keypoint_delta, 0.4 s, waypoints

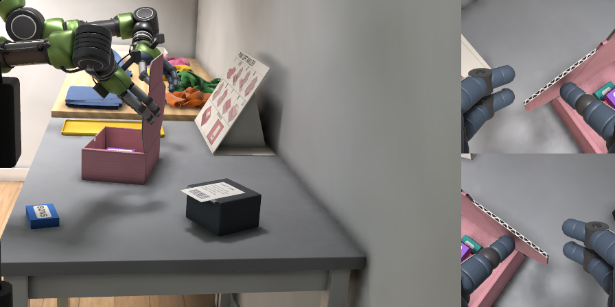R -174 309 1362, 59 70 41, 58 -1 -81, 42, tips 0 -30 145, 12 30 147, -12 30 147. L -163 305 1687, 56 70 -45, -64 2 -77, 40, tips 0 29 145, 12 -29 147, -12 -29 146. Base. Camera 1284, 2 28 96, 100 -7 0

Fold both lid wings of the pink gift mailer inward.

R499500506508500488491500511t500507500i500492500m500492500 L498500495506499508492500491t500494501i500506499m500506499 B500500500
